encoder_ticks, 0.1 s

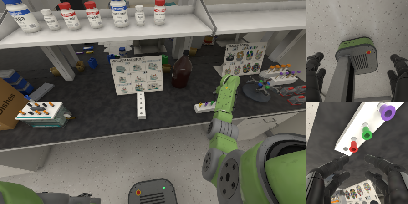R joints 34 23 36 44 146 88 80, 606 -590 1030, 32 -37 -87, 76 65 0, 29, tips 18 -23 147, 18 22 146, -18 23 147, -18 -23 147. L joints 84 7 -11 69 147 99 -129, 98 435 695, -7 -28 -96, 97 -26 0, 126, tips 18 74 147, 18 -74 147, -18 -74 147, -18 74 147. Torso joints 843. Base. Head -8 51. Camera 108 -12 1683, 62 -9 -78, -14 -99 0
2433,2311,2457,2543,3711,3053,2959,29,18,-23,147,18,22,146,-18,23,147,-18,-23,147,2999,2133,1923,2837,3722,3180,585,126,18,74,147,18,-74,147,-18,-74,147,-18,74,147,843,0,0,2048,1956,2634

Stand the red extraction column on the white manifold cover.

2444,2326,2444,2511,3732,3006,2971,29,18,-22,147,18,23,146,-18,23,147,-18,-22,147,2999,2138,1920,2828,3726,3171,590,126,18,74,147,18,-74,147,-18,-74,147,-18,74,147,845,0,0,2048,1956,2634
